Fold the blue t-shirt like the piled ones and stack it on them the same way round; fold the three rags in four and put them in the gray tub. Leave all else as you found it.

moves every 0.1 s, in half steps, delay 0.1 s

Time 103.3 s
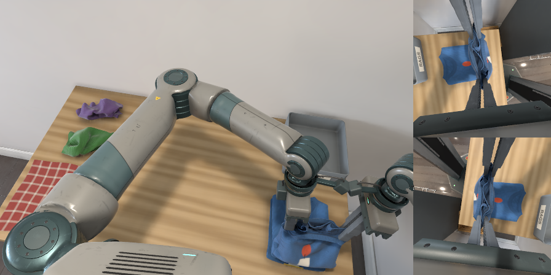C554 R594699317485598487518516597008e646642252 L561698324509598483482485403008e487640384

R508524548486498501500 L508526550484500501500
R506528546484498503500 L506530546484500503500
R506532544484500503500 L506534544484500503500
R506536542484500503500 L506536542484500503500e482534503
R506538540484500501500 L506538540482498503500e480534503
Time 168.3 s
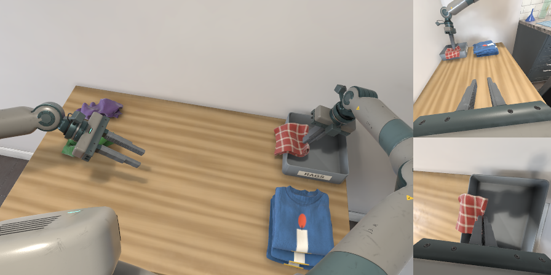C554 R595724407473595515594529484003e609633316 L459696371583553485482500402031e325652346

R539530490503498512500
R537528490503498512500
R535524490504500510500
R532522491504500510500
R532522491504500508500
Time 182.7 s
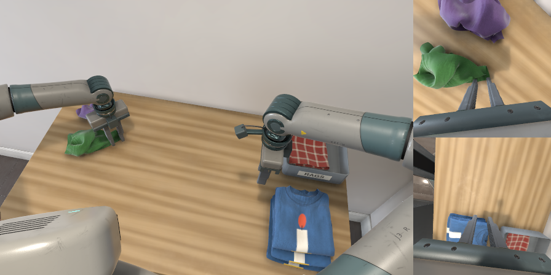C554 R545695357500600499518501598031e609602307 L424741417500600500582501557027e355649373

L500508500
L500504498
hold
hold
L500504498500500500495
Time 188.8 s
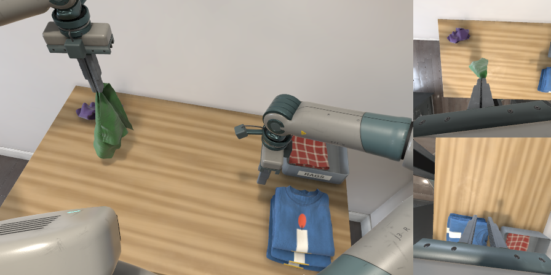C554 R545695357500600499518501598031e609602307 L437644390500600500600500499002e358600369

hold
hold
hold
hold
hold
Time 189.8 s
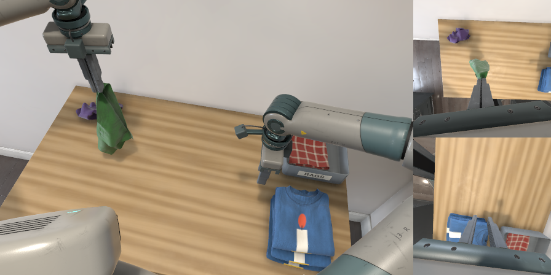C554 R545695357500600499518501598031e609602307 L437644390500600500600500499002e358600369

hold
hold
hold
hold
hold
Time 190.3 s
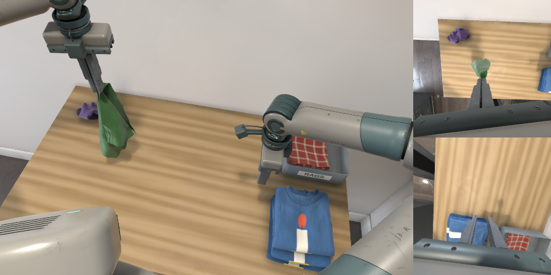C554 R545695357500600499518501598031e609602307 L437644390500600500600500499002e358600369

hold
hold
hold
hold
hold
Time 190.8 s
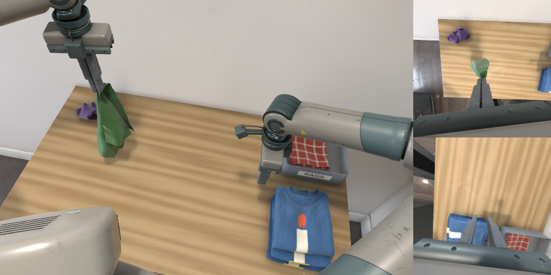C554 R545695357500600499518501598031e609602307 L437644390500600500600500499002e358600369

hold
hold
hold
hold
hold
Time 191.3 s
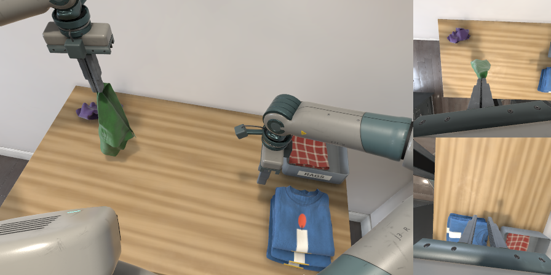C554 R545695357500600499518501598031e609602307 L437644390500600500600500499002e358600369

hold
hold
hold
hold
hold
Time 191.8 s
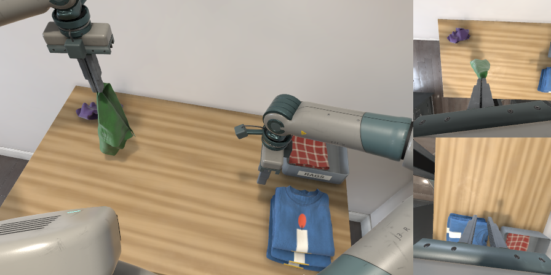C554 R545695357500600499518501598031e609602307 L437644390500600500600500499002e358600369

hold
hold
hold
hold
hold
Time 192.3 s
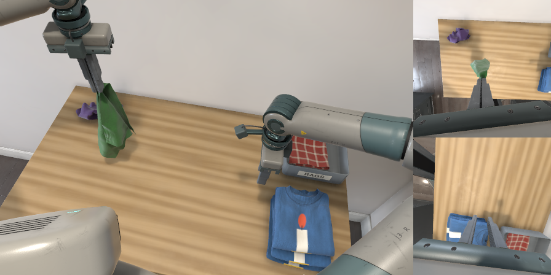C554 R545695357500600499518501598031e609602307 L437644390500600500600500499002e358600369

hold
hold
hold
hold
hold
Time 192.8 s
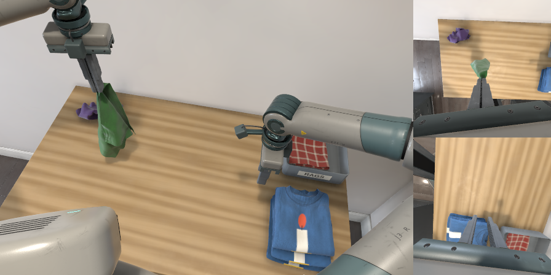C554 R545695357500600499518501598031e609602307 L437644390500600500600500499002e358600369

R478498505503500514505
R455496514507500528509
R439494519510500541500
R435494521510500544504 L500498496
R433492521510500546500
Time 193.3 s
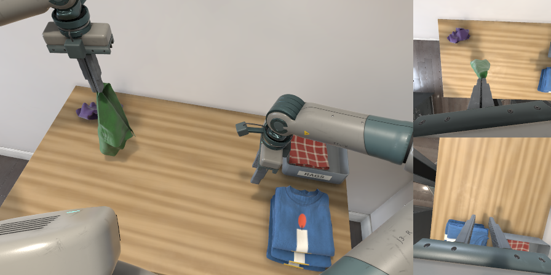C554 R540695359488599502518500598040e611605305 L437644390500600500600500499002e358600369

R433492521510500546504e525552481
R433490521510500548500e523552481
R433488521510500548503
R433488521510500546500
R433486521512500547504
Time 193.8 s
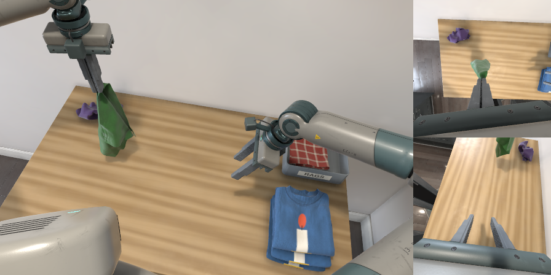C554 R526694364456589507518501598051e617616301 L437644390500600500600500499002e358600369

R435486521510502546500
R435486519510502546504
R437486521510502546500
R437486519510500546504
R439484521510500548500
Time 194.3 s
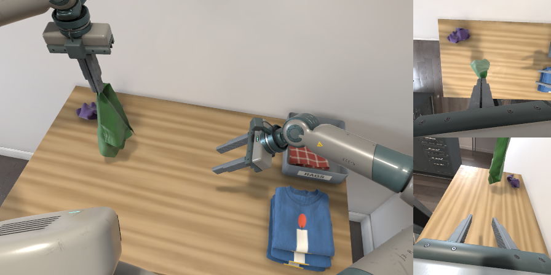C554 R512691368429569513518500598059e619630300 L437644390500600500600500499002e358600369

R439484519512500549504
R439482519512500547500
R439482519510502546503
R439482519510500546500
R443484519508502544500e472612505
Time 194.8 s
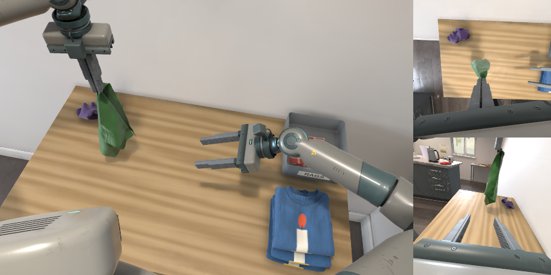C554 R499688372410541516517500598070e618649300 L437644390500600500600500499002e358600369

R461488512507502532500
hold
hold
R498496498502500502500
hold
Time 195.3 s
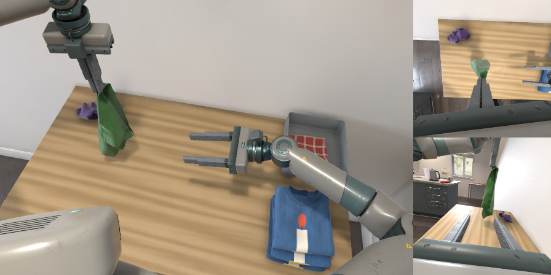C554 R492686375404521518518500598070e614664300 L437644390500600500600500499002e358600369

hold
hold
hold
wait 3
R477504511500506500495
R455510522500512498490
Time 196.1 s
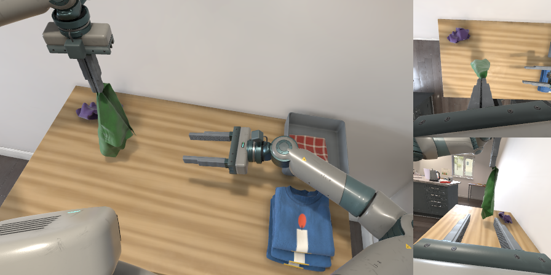C554 R492686375404521518518500598070e614665300 L437644390500600500600500499002e358600369

R435516531500516498500
R430516535498518496495
R430516537498518496500
R432516537498518496495
R432518535500518498500
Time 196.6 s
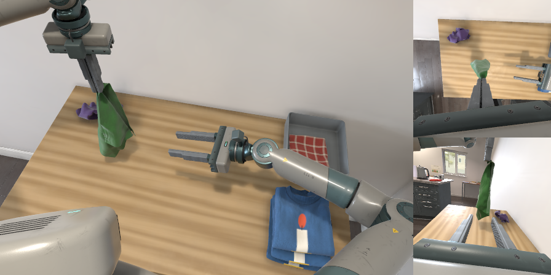C554 R480689381406523527528500596055e609662310 L437644390500600500600500499002e358600369

R432518535500518498495
R432518535500518498500
R432516537498518496495
R434516537498520496500
R438516533498518496500e424438579
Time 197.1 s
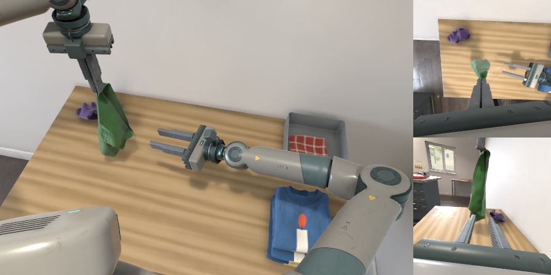C554 R466693389411524539540500592040e598652326 L437644390500600500600500499002e358600369

R457512522500514496500e446466552
Re469486527
hold
hold
hold
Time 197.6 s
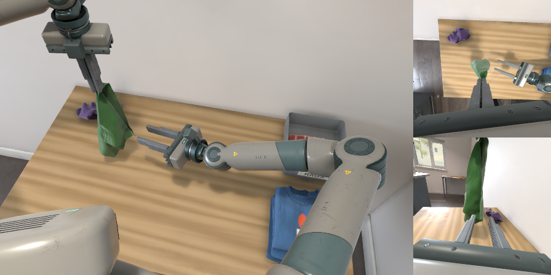C554 R457696393415526546548500588040e588643336 L437644390500600500600500499002e358600369

R500498498
hold
hold
hold
hold
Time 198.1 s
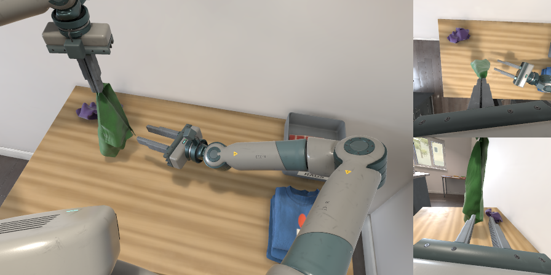C554 R457696393415526546548500588040e588643336 L437644390500600500600500499002e358600369

hold
hold
hold
hold
hold
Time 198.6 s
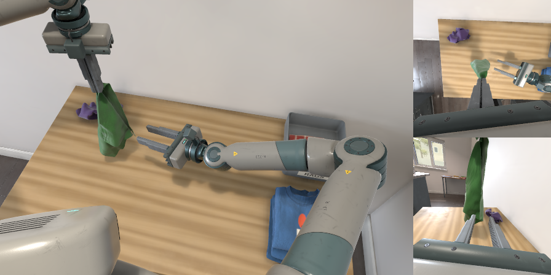C554 R457696393415526546548500588040e588643336 L437644390500600500600500499002e358600369

hold
R484502505
R469506515
R459510520
R459512522500500500497
R463510518
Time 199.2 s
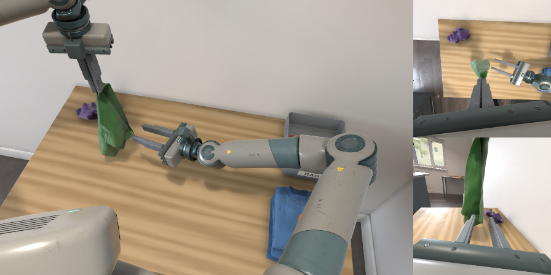C554 R452697396415526546548500588038e584644339 L437644390500600500600500499002e358600369

R469506515
R477504511
R486502507
hold
hold
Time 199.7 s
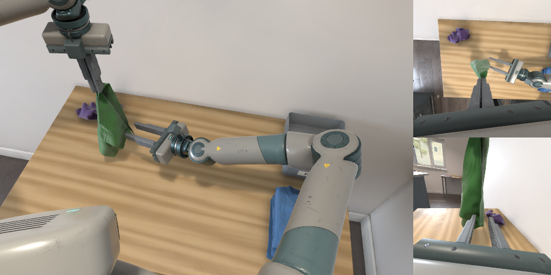C554 R447699399415526546547500588037e578646343 L437644390500600500600500499002e358600369

hold
R500498498500500500487
hold
hold
hold
R502496496500500500488
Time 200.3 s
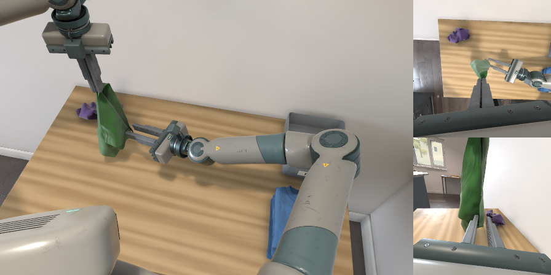C554 R446699399415526546547500588024e577646343 L437644390500600500600500499002e358600369

hold
hold
R502498498
R502498498500500500494
R500498498500500500494
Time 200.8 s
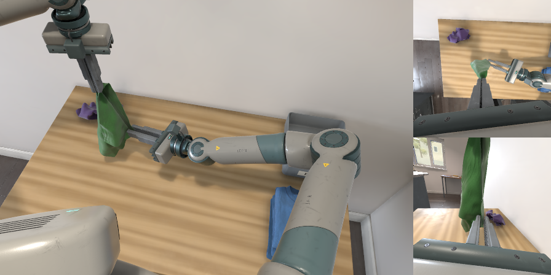C554 R446699399415526546547500588012e577646343 L437644390500600500600500499002e358600369

hold
hold
hold
hold
hold
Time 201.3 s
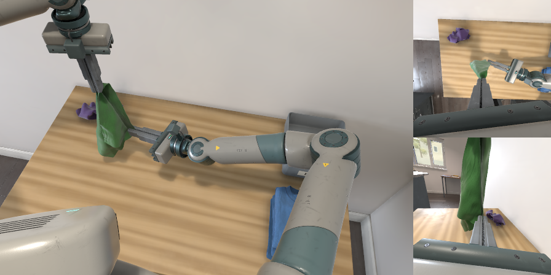C554 R446699399415526546547500588002e577646343 L437644390500600500600500499002e358600369

hold
hold
hold
hold
hold
hold
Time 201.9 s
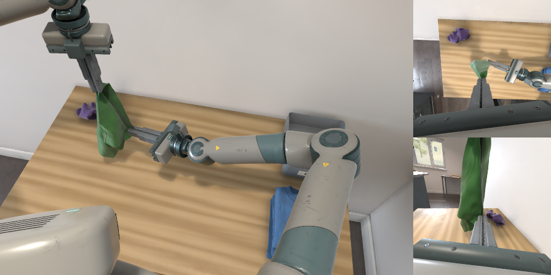C554 R446699399415526546547500588002e577646343 L437644390500600500600500499002e358600369

hold
hold
hold
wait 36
R512494493500496498500 L498500500500510500500e500496498
R525488489498490494500 L494504502500518500500e494490492
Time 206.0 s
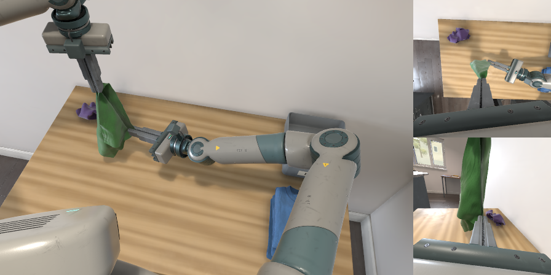C554 R446699399415527546547500588002e577646343 L437644390500600500600500499002e358600369

R533484485496486492500 L492506504500526500500
R535482486496484490500 L492506502502530500500
R533482483496484490500 L494506502502530500500
R535482486496484490500 L494508504502530500500
R535480484496484490500 L494508504500530500500
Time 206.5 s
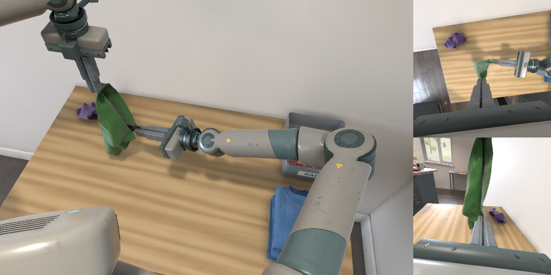C554 R453696397413533537539499592002e582641340 L435646391500600500598500480002e356600368

R535480486496484490500 L494508502500530500500
R535478486496484490500 L496508502500530502500
R535478486496486490500 L496510502500530502500
R535478484496486490500 L498510502500530500500
R535478484496484490500 L500510502500530500500e500508504
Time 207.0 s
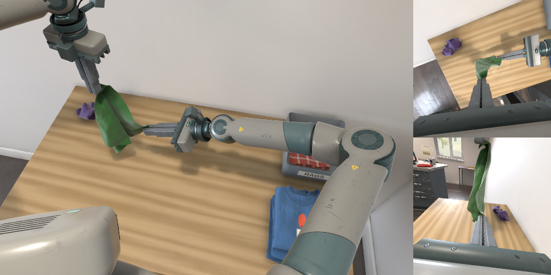C554 R460692395412540526528499596002e588636337 L434648392500600500591500459002e355602369

R535478486497484488500 L500510502500530500500
R535478486495484488500 L502510502502530500500
R537478486495490482500 L502510502502532500500
R539478488493494476500 L504510500500534500500
R541476488493498472500 L504510500500534500500
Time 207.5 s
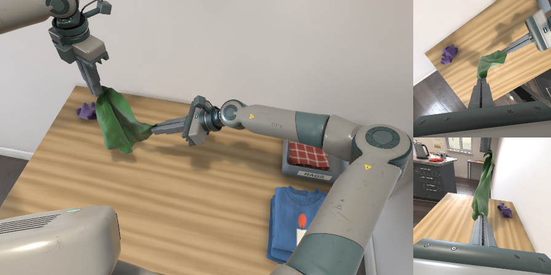C554 R467688392414549516519500598002e591630334 L434651393500600500580500440002e355604369

R541476488493498470500 L506512500500534500500
R543476488493500468500 L506514500500534500500
R543476488493500468500 L508512500500536500500
R544474490493500468500 L510512500500536500500
R544474490493500468500 L510512500502536500500
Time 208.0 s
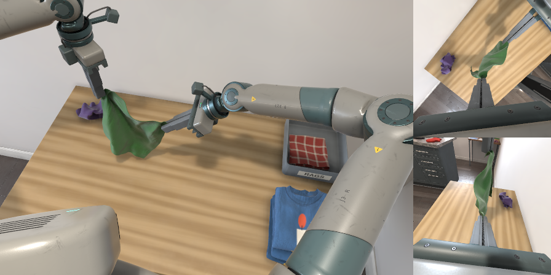C554 R476683390427567513518500598002e588608333 L435653394500600500563500422002e356607371

R544472490493500468500 L512514501502534500500
R542472490493500468500 L512514501502534500500
R541472490493500468500 L512514501500534500500
R537474490493500468500 L512514501500534500500
R535474490493500468500 L512512501500534500500e514508509
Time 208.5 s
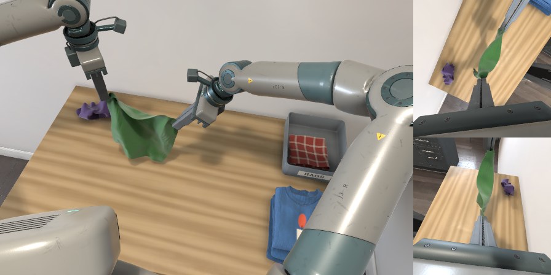C554 R485678389444583510518500598002e581589330 L437657395500600500541500409002e357610373

R533476489493500470500 L514512501500532500500e510506506
R532474491495500470500e446442494 L514512499500532500500
R532476491495500470500 L514514499500530500500
R532476491495500470500 L514514499500530500500
R532476491493500470500 L514514499500530500500
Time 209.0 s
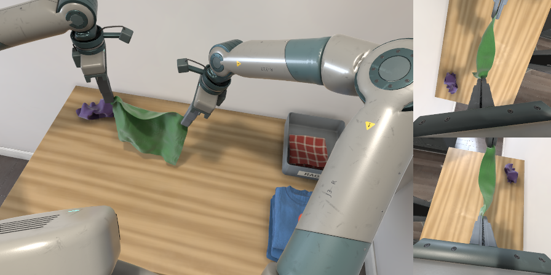C554 R491673388464593507518500598002e570576327 L440660395500600500519500402002e359611374

R530476491493500470500 L516512499500530500500
R528474491493500470500e454474502 L518512499502530500500
R528476491493500470500e460484506 L520512499502530500500
R526474491493500470500e460486508 L520512499502530500500
R526476491493500470500e456486508 L520512499500530500500
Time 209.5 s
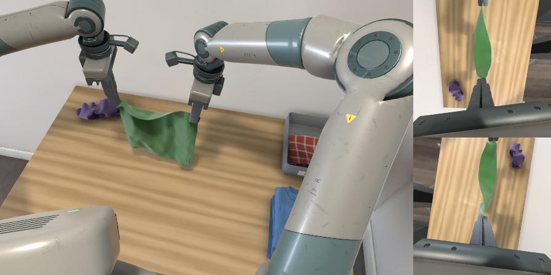C554 R497669387485599503518500598002e560568326 L443663396500600500497500400002e362614376

R522476493495500472500e458490508 L518512499500528500500
R516484493497500480500 L514508499500520500500
hold
hold
hold
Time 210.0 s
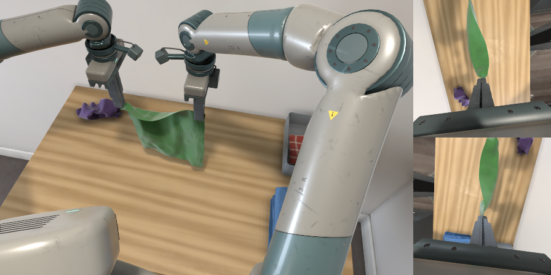C554 R501665386500600500518500598002e553565326 L445665396500600500482500402002e365615377

hold
hold
R500498498
hold
hold
